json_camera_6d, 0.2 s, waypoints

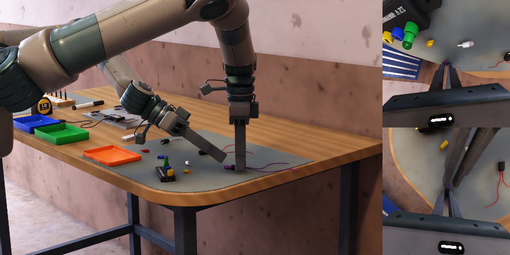R 123 93 1592, 2 97 24, 12 -24 96, 13. L 73 72 1598, 82 57 -10, 12 1 99, 17. Camera 1333, -3 -97 -24
{"right": {"position": [0.123, 0.093, 1.592], "rotation": [-0.993, -0.005, 0.120, 0.118, -0.236, 0.965], "gripper": 0.013}, "left": {"position": [0.073, 0.072, 1.598], "rotation": [-0.568, 0.821, 0.056, 0.115, 0.012, 0.993], "gripper": 0.017}}

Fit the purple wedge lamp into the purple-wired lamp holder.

{"right": {"position": [0.122, 0.094, 1.592], "rotation": [-0.994, -0.002, 0.111, 0.108, -0.245, 0.963], "gripper": 0.000}, "left": {"position": [0.051, 0.053, 1.600], "rotation": [-0.561, 0.826, 0.052, 0.107, 0.010, 0.994], "gripper": 0.017}}
